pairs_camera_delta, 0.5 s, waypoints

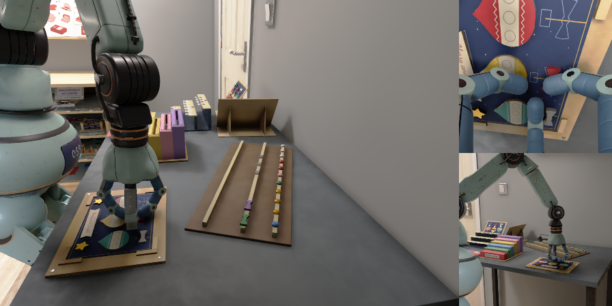R -177 122 519, -8 94 34, 97 16 -20, 18, tips 0 -17 133, 15 9 132, -15 8 132. Base. Camera 336, 2 -92 -40

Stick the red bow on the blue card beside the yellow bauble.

position x=+0 y=+2 z=+1 rotation rx=+0.0 ry=+0.0 rz=+0.1 grip=+2 thumb thumb_x=+0 thumb_y=-1 thumb_z=-1 index index_x=+2 index_y=+1 index_z=+2 middle middle_x=+0 middle_y=+0 middle_z=+0 | base forward=+0 left=+0 turn_left=+0.0
